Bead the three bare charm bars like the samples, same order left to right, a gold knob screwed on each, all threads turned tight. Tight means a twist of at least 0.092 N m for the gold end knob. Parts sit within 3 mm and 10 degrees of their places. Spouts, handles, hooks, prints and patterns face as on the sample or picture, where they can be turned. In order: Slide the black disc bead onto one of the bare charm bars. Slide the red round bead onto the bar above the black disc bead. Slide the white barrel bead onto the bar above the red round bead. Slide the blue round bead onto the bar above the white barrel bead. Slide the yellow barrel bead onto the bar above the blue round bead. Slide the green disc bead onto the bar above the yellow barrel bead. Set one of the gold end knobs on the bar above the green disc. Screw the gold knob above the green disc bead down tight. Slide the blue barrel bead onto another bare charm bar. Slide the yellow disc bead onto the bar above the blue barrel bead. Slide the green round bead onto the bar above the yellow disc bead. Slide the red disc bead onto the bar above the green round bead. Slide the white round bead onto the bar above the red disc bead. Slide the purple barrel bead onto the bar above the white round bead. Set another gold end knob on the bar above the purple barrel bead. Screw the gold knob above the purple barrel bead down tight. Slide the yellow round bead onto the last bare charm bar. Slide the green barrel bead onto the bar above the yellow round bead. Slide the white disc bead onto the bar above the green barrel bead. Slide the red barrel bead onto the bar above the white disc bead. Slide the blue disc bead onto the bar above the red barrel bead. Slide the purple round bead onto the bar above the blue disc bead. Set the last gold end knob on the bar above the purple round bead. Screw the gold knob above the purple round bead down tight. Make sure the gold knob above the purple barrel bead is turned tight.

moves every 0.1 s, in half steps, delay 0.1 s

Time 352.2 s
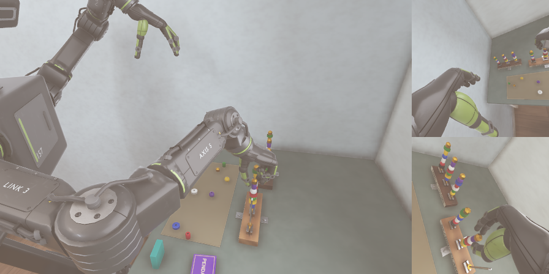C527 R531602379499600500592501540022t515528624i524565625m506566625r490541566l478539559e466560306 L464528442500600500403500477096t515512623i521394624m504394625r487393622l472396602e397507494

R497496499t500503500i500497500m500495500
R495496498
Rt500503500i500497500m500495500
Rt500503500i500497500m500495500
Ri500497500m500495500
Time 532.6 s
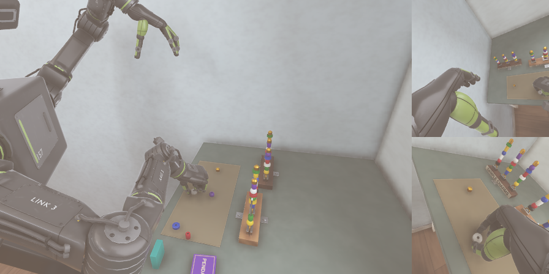C527 R487633408492598516592501540009t515530624i515563625m506544571r490540563l478539557e464581313 L464528442500600500403500477096t515512623i521394624m504394625r487393622l472396602e397508493

R499496498
R502470495
R508440488
R520418473
R533412458e504444464
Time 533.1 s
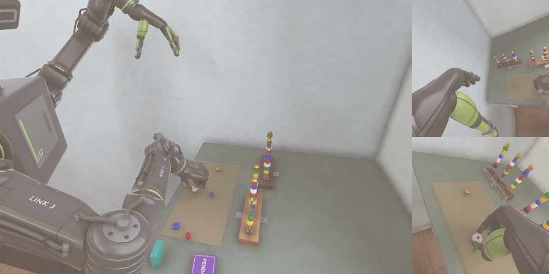C527 R489625406493598516592501540009t515530624i515563625m506544570r490541562l478539556e465576310 L464528442499600500403499477096t515512623i521394624m504394625r487393622l472396602e397508493

R545416444
R551424438
R556434434
R557440431
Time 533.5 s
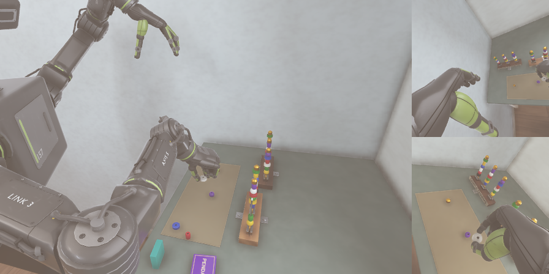C527 R499608394493598516592500540009t515530624i515563625m506544570r490541562l478539556e463566300 L464528442500600500403500477096t515512623i521394624m504394625r487393622l472396602e397508494

R559446429
R562450425
R565458422
R565464424e486482473
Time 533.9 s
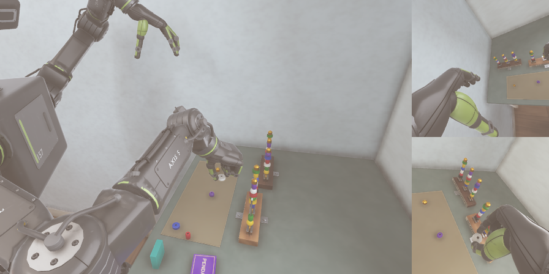C527 R512597378492598516592501540009t515530624i515563625m506544570r490541562l478539556e459561292 L464528442500600500403500477096t515512623i521394624m504394625r487393622l472396602e397508494

R557474431e492484484
R546482442
R531490463
R516496481t499504500m500500499
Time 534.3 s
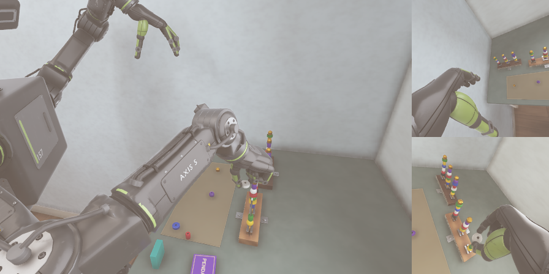C527 R524592364492598516592501540009t515530624i515563625m506544570r490541562l478539556e458559289 L464528441500600500403500477096t515512623i521394624m504394625r487393622l472396602e397508493

R506500493
R499498498
hold
hold
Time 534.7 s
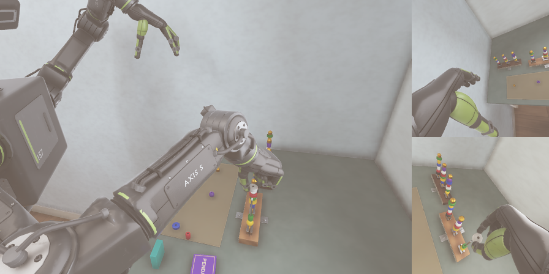C527 R526592362492598516592501540008t514530625i515563625m506544570r490541562l478539556e458559288 L464528441500600500403500477096t515512623i521394624m504394625r487393622l472396602e397508493

R499516503498500505500
R501534504495500510500
R501534504497500508500t501503499
R499520503
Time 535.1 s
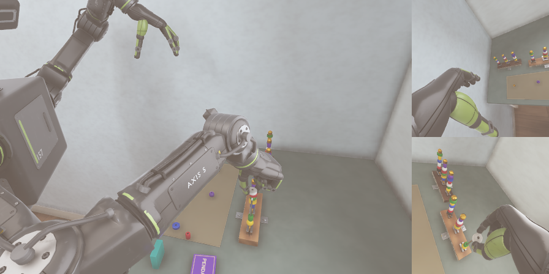C527 R526597363488598514592506540008t514531625i515563625m506544570r490541562l478539556e459561291 L464528441500600500403500477096t515512623i521394624m504394625r487393622l472396602e397508493

R496514501
R496514500
R498524501
R500536500
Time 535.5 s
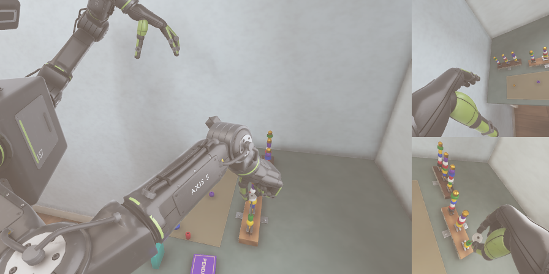C527 R526601363488598514591506540008t514531624i515563625m506544570r490541562l478539556e459563290 L464528441500600500403500477096t515512623i521394624m504394625r487393622l472396602e397508493

R498548501
R498552501
R498540501
R498522501i500498500e501502502
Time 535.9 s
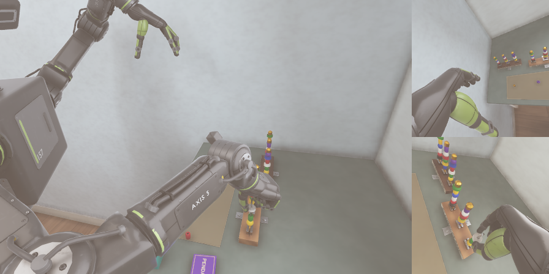C527 R526612363487598514591506540008t514531624i515563625m506544570r490541562l478539556e458567290 L464528441500600500403500477096t515512623i521394624m504394625r487393622l472396602e397508493

R497508499t500501500i500499500
Rt500499500i500501500
R496498501t500497500i500503500
hold
